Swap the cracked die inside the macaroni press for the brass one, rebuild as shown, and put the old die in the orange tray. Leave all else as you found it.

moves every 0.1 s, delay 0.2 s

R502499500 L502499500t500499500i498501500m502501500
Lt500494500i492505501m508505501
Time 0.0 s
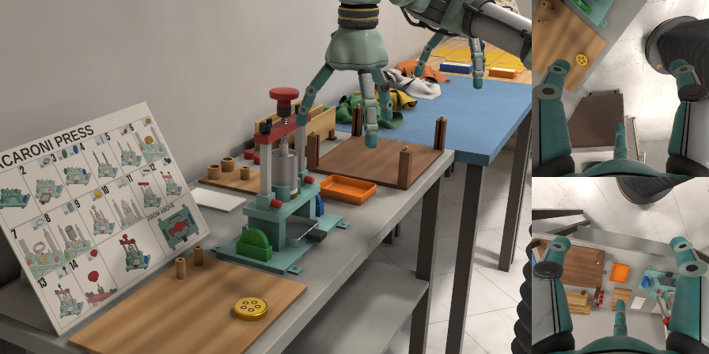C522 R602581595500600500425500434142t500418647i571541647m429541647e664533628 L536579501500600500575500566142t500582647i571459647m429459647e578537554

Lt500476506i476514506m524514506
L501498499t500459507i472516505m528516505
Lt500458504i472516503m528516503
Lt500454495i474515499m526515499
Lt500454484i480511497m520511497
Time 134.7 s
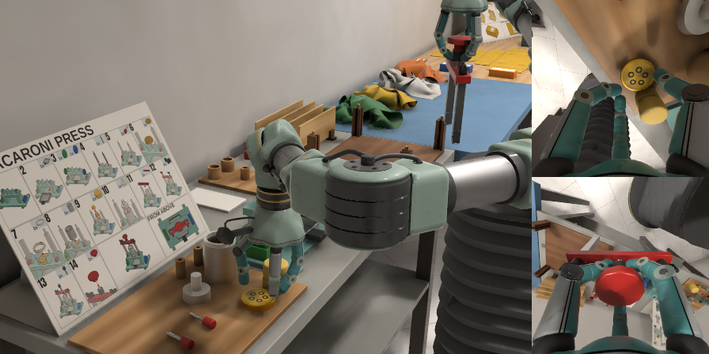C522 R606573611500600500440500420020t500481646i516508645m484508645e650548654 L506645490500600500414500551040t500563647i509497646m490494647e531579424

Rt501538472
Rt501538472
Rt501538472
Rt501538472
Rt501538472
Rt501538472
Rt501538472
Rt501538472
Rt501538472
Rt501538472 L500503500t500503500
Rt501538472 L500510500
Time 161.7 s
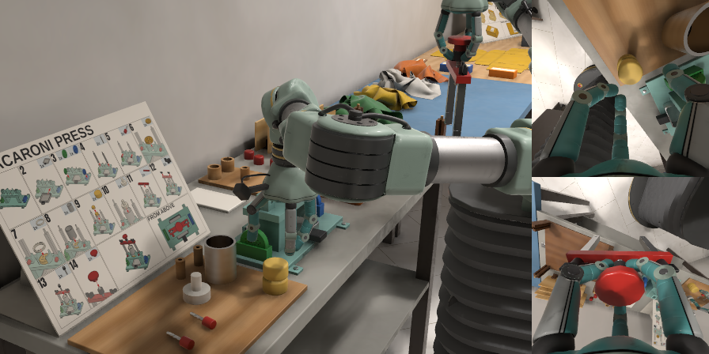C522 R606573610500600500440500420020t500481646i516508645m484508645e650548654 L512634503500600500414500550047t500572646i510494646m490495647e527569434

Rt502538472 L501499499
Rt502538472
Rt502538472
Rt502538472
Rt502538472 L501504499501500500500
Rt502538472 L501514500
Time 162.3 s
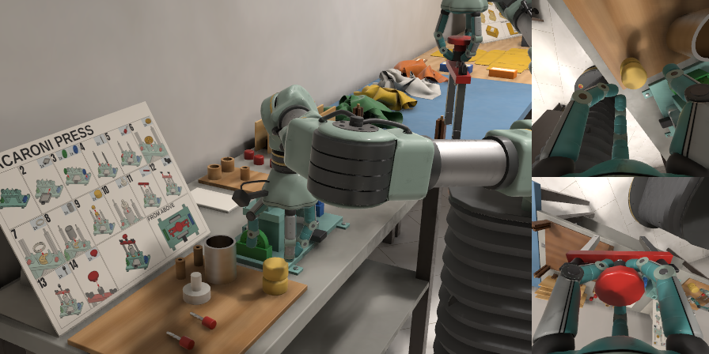C522 R606574611500600500440500420020t500481646i516508645m484508645e650548654 L512635501500600499414501550047t500572646i510494646m490495647e527570433

Rt502538472 L502524500
Rt502538472 L502529500
Rt502538472 L501527499
Rt502538472 L501524499
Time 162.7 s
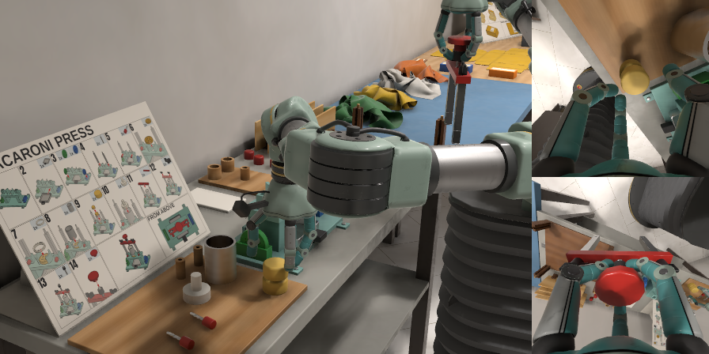C522 R606574611500600500440500420020t500481646i516508645m484508645e650548654 L512641502500600500414500550047t500572646i510494646m490495647e527573433

Rt502538472 L499516500
Rt502538472 L497508501
Rt502538472 L496501502
Rt502538472
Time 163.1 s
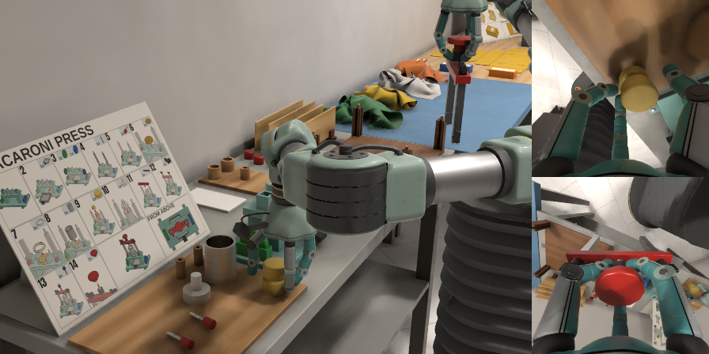C522 R606574611500600500440500420020t500481646i516508645m484508645e650548654 L511649502500600500414500550047t500572646i510494646m490495647e526579434

Rt502538472 L500499500
Rt502538472
Rt502538472 Li499501500
Rt502538472
Rt502538472 Lt500486502
Rt502538472 Li500502500
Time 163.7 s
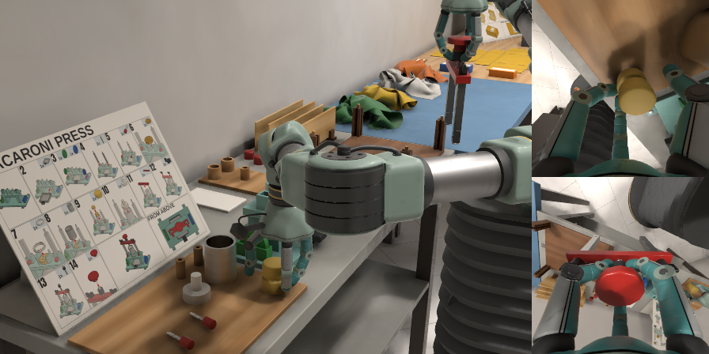C522 R606574611500600500440500420020t500481646i516508645m484508645e650548654 L510649503500600500414500550047t500572646i510494647m490495647e526580434

Rt502538472 Lt500486502i500502501
Rt502538472 Lt500486501
Rt502538472 Lt500489500i501500500
Rt502538472 Lt500492499i500499499
